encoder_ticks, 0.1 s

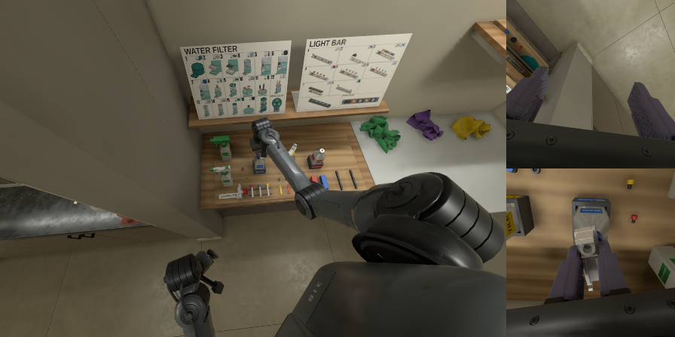R joints 15 6 22 72 4 -89 5, 485 -442 1054, 0 0 -100, 53 85 0, 21. L joints -10 7 -31 120 3 -107 29, 310 91 1147, 0 0 -100, 0 100 0, 94. Torso joints 774. Base. Head -50 65. Camera 199 -47 1885, 28 -33 -90, -77 -64 0
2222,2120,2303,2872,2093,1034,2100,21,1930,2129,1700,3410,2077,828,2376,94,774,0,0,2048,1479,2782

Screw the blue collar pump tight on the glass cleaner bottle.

2229,2114,2282,2863,2233,1044,2265,12,1930,2129,1700,3411,2077,827,2376,94,774,0,0,2048,1480,2782
